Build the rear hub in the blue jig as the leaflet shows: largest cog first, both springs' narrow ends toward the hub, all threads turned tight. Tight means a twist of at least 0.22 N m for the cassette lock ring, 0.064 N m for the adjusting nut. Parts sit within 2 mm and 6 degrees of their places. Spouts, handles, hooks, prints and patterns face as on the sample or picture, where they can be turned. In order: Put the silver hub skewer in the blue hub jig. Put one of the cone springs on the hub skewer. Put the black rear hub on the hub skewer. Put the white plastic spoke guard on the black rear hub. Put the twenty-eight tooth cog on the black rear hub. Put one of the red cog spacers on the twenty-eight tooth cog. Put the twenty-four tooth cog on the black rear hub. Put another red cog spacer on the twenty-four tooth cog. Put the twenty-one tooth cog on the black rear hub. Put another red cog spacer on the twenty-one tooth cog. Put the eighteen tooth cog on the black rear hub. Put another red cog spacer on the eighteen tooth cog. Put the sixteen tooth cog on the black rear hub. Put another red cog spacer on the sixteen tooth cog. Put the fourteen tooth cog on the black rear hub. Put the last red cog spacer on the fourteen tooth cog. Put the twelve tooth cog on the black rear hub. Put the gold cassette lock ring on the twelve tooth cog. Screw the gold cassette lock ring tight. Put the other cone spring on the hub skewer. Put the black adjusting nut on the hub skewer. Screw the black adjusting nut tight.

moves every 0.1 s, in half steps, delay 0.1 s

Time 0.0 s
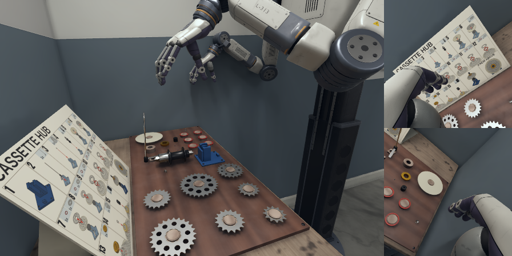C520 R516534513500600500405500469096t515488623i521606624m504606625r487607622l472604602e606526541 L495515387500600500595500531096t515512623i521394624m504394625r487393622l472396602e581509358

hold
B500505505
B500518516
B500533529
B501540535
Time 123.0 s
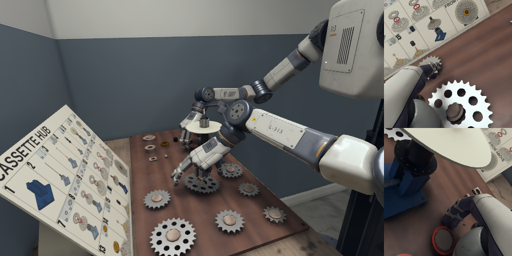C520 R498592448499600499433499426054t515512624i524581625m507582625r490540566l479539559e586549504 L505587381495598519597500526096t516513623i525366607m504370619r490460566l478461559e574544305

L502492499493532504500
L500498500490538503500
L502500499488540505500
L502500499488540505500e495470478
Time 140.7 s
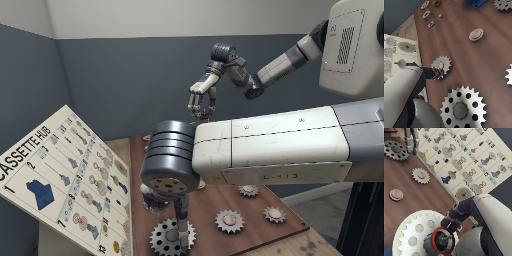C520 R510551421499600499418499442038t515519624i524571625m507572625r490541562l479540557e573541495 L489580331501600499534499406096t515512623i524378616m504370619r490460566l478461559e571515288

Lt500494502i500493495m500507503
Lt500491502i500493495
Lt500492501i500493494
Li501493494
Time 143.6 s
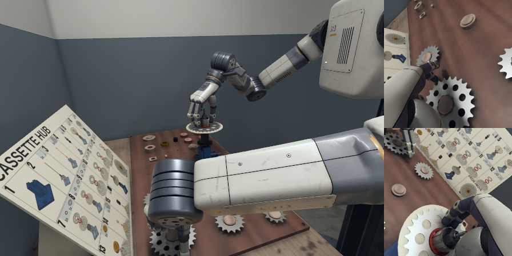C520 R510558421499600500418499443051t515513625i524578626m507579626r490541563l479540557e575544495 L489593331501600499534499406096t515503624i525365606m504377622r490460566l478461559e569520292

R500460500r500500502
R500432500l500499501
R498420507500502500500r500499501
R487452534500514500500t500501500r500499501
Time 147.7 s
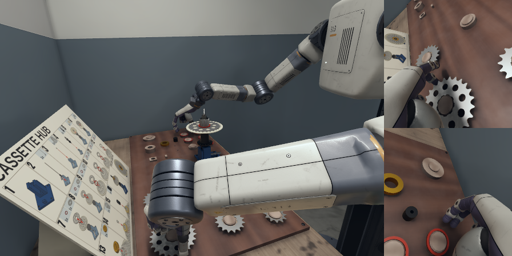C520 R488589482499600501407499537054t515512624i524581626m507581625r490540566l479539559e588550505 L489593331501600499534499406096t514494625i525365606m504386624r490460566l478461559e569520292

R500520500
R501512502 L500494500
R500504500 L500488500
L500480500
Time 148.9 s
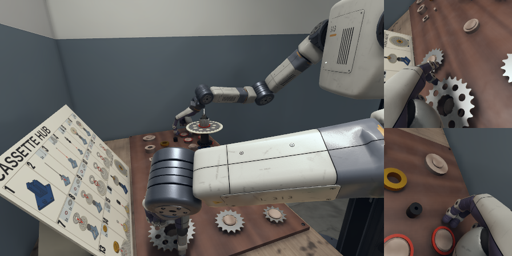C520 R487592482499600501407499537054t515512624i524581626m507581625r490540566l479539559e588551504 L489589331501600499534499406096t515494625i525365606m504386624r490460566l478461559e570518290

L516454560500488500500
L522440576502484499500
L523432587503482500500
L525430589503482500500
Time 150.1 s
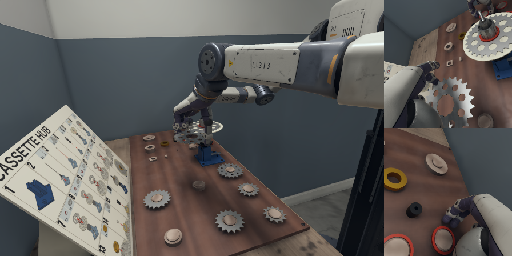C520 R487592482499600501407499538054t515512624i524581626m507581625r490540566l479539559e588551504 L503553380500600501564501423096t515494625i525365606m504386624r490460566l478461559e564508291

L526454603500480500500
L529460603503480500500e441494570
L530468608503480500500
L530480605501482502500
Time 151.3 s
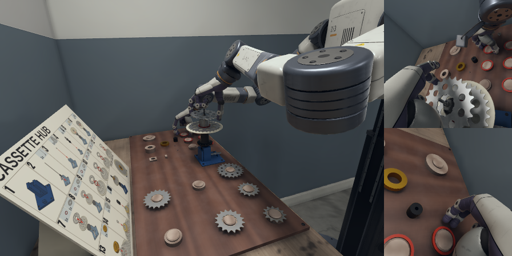C520 R487592482499600501407499537054t515512624i524581626m507581625r490540566l479539559e588551504 L514551420494600507581509442096t515494625i525365606m504386624r490460566l478461559e545515320

hold
hold
hold
L498504501500498497500
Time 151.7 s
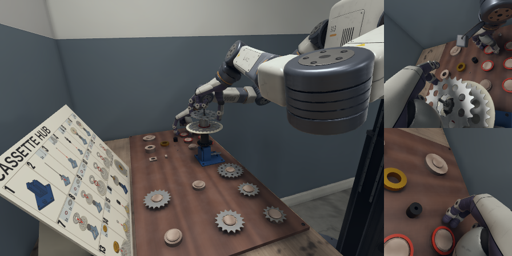C520 R487592482499600501407499538054t515512624i524581626m507581625r490540566l479539559e588551504 L514551420494600507581509442096t515494625i525365606m504386624r490460566l478461559e546515319

L500508503500496497500
L500512503
L502512499500496500500e500500500
L502510499
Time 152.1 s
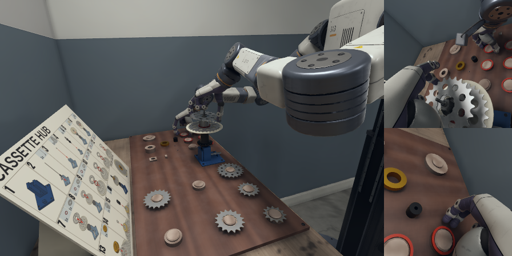C520 R487592482499600501407499538054t515512624i524581626m507581625r490540566l479539559e588551504 L514553420495600507582508444096t515494625i525365606m504386624r490460566l478461559e546516320

L500506500
L497504503
L497504503499500498500
hold
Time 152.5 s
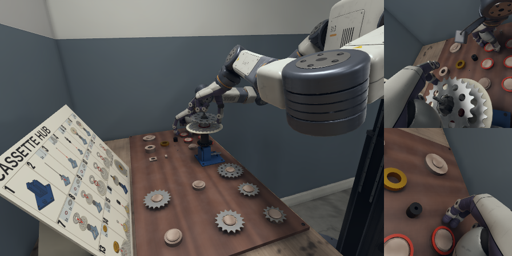C520 R487592482499600501407499538054t515512624i524581626m507581625r490540566l479539559e588551504 L513554420495600507583508444096t515494625i525365606m504386624r490460566l478461559e546516320

L498500501499500498500
L500500500497500497500
hold
L500500500497500497500
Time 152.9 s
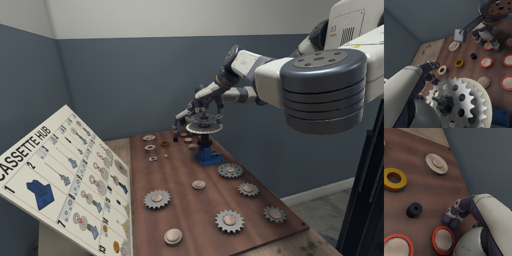C520 R487592482499600501407499538054t515512624i524581626m507581625r490540566l479539559e588551504 L513555420497600506583506444096t515494625i525365606m504386624r490460566l478461559e545516321

hold
L498498501499500498500
L500500500497500497500
L500500500
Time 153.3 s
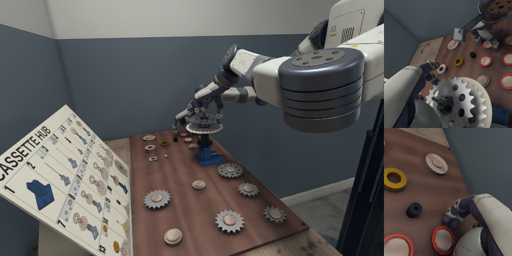C520 R487592482499600501407499538054t515512624i524581626m507581625r490540566l479539559e588551504 L513555420498600504583504444096t515494625i525365606m504386624r490460566l478461559e545515322

L500500500497500497500
L498502501
L500506500497500497500
L500510500497500497500
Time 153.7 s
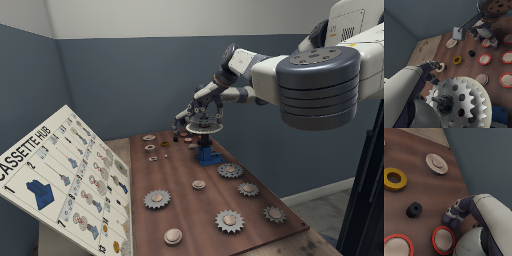C520 R487592482499600501407499538054t515512624i524581626m507581625r490540566l479539559e588551504 L513555420500600503583502444096t515494625i525365606m504386624r490460566l478461559e544515322

L500512500497500497500
L500514500497500497500
L500514500
L500510500499500498500
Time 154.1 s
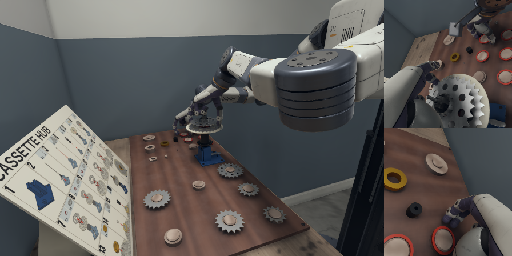C520 R487592482499600501407499538054t515512624i524581626m507581625r490540566l479539559e588551504 L513558420502600501583499444096t515494625i525365606m504386624r490460566l478461559e544516323

hold
hold
hold
hold
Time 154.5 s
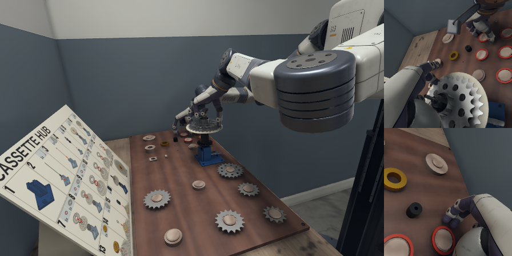C520 R487592482499600501407499538054t515512624i524581626m507581625r490540566l479539559e588551504 L513559420503600501583498444096t515494625i525365606m504386624r490460566l478461559e544516324

Lt497517498m500488496
Lt496525495m500485494
Lt496526494m500482492
Lt500509497m500493497
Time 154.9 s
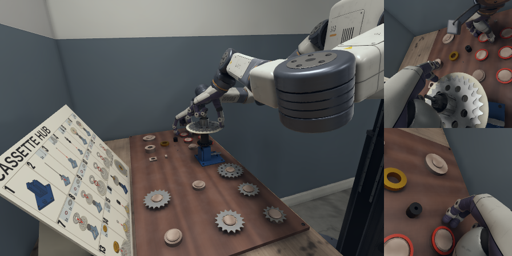C520 R487592482499600501407499538054t515512624i524581626m507581625r490540566l479539559e588551504 L513558420503600501583498444096t511512622i525365606m504374620r490460566l478461559e544516324

Lt503493502m500503502
Lt504486504m500507504
Lt503488503m500506503
hold
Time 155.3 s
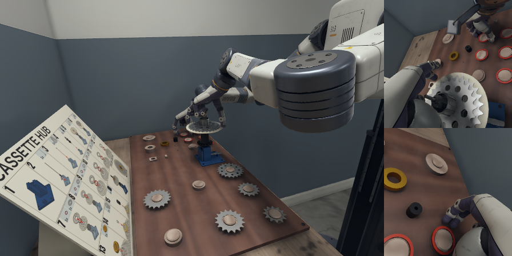C520 R487592482499600501407499538054t515512624i524581626m507581625r490540566l479539559e588551504 L514558420503600501583498444096t514508623i525365606m504375621r490460566l478461559e544516324

Lt500496500
Lt500498500
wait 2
L500484500
L500466500
L500444500
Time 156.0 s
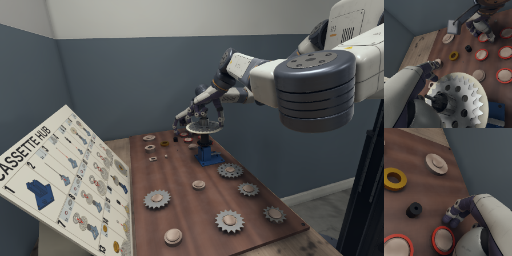C520 R487592482499600501407499538054t515512624i524581626m507581625r490540566l479539559e588551504 L514558420503600501583498444096t515502624i525365606m504376622r490460566l478461559e544516324

L500432500
L500432500
L501448502e491470505
L501472502e494478502
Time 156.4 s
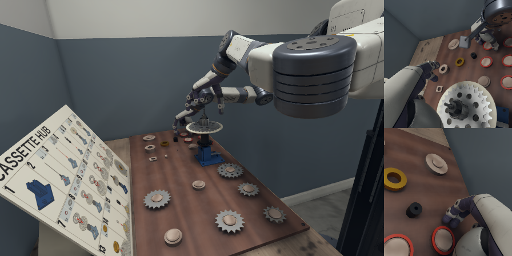C520 R487592482499600501407499538054t515512624i524581626m507581625r490540566l479539559e588551504 L513545420503600501583498444096t515502624i525365606m504376622r490460566l478461559e542510324

hold
L499500498
hold
hold
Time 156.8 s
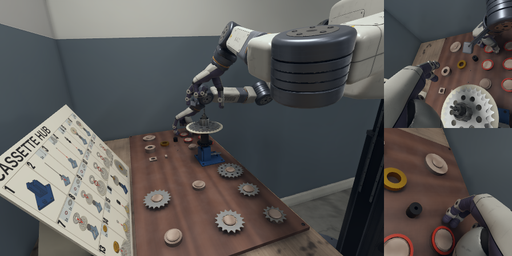C520 R487592482499600501407499538054t515512624i524581626m507581625r490540566l479539559e588551504 L514542420503600501583498444096t515502624i525365606m504376622r490460566l478461559e541507324

Rt500505500i500495500m500495500 L503496482500496500500t500507500i499529518m502521503
L505494462498488501500
Rt500505500i500495500m500495500 L507496434498480501500
Rt500504500i500494500m500495500 L513502419500472500500i499512505m500504501
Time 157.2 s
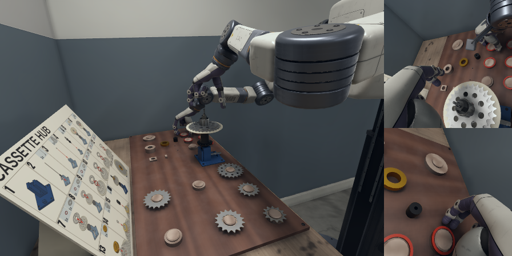C520 R487592482499600501407499537047t515516625i524578626m507578625r490540566l479539559e588551504 L514541417502600500585498447096t515508624i524386620m506393625r490460566l478461559e542507321

Rt500504500i500494500m500495500 L518516415501466502500
Rt500504500i500494500m500495500 L522534427500464503500
Rt500499500i500499500m500495500 L525556443498464501500i500501500
Rt500503499i500498499m500499499 L528572459498464501500e522532482
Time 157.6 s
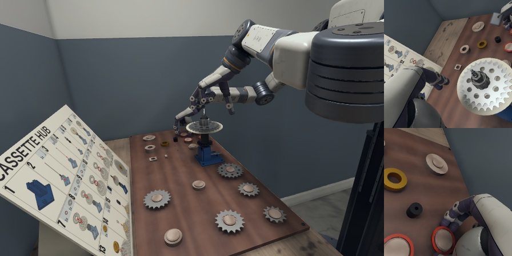C520 R487592482499600501407499537039t515518625i524572626m507572626r490540566l479539559e588551504 L517544401501600501594500467096t515509624i523397625m506397625r490460566l478461559e549509310

Rt501505499m500499499r500500498l500500499 L531588474498464501500e514540498
Rt501506499i499497499m500499499l500500498 L531596487498466501500
Rr500500497 L531602500498468501500
Rm500498500l500501498 L529602507498472501500
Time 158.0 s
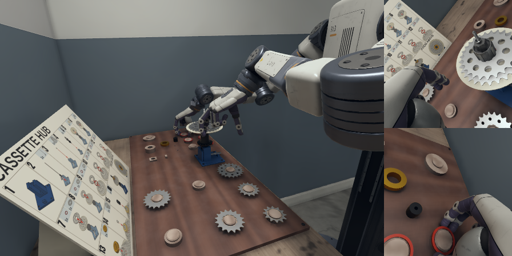C520 R487592482499600501407499538038t515519624i524572625m507572625r491540564l479539558e588551504 L523561395500600501600500491096t515509624i523397625m506397626r490460566l478461559e552517309

Rt500504500i500497500r499501498 L527600511498474501500
L525592511498478501500e510554534
L519578507500484500500e509540524
R500498500 L508554504
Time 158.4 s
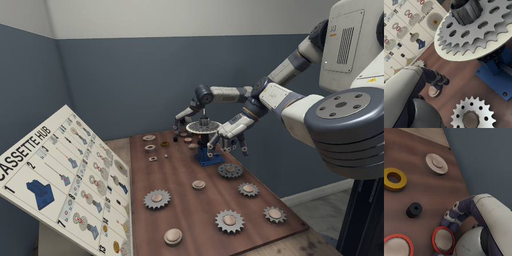C520 R487592482499600501407499538038t515519624i524572625m507572626r490541562l478540556e588551504 L528581396499600500600501510096t515509624i524397625m506397626r490460566l478461559e555530315

R500490500 L501530502500498500500
R500478497
R506458482500492500500e496488511 L500500500
R515442464500484500500e496486514
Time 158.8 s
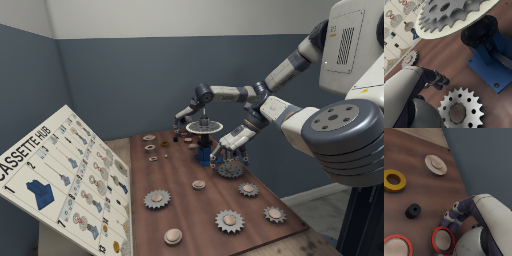C520 R487590482499600501407499538038t515519625i524571626m507572626r490541562l478540556e588551504 L529588397499600500599501513096t515509624i524397625m506397626r490460566l478461559e556534317

R522428445500476500500e495486512
R526422431500472500500e490486506
R527416426500470500500
R527416426499468498500
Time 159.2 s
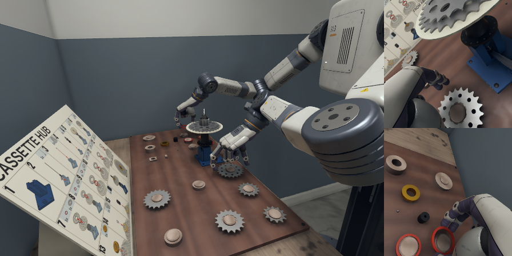C520 R491577472498600501403498524038t515519625i524571626m507572626r490541562l478540556e587548506 L530588397499600500599501513096t515509624i524397625m506397626r490460566l478461559e556534317

R528420427499468498500
R527420426500468500500
R530424423500468500500
R530426418499468498500
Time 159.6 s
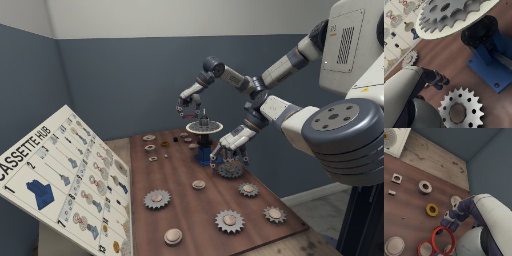C520 R497560457498600500400498502038t515519625i524571626m507572626r490541562l478540556e582545505 L530588397499600500599501513096t515509624i524397625m506397626r490460566l478461559e556534317

R532432416499468498500
R532436411499466498500
R535448408500466500500
R536462405500466500500
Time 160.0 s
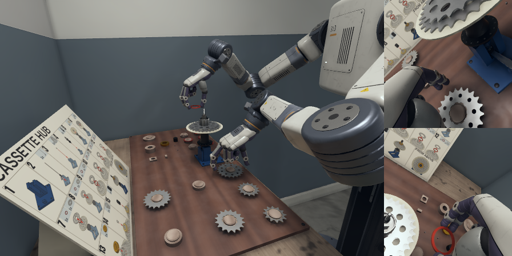C520 R503546440498600500402498479038t515519625i524571626m507572626r490541562l478540556e574541499 L530588397499600500599501513096t515509624i524397625m506397626r490460566l478461559e556534317

R530496418500472500500
R524530435500480500500
R513550463499490498500
R505550488
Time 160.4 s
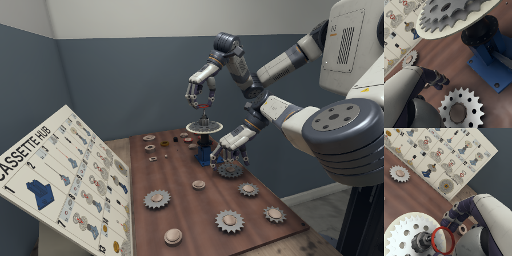C520 R509544423498600500408498460038t515519625i524571626m507572626r490541562l478540556e571540492 L530588397499600500599501513096t515509624i524397625m506397626r490460566l478461559e556534317

R500532500
R500514503500500500500
hold
R500500500
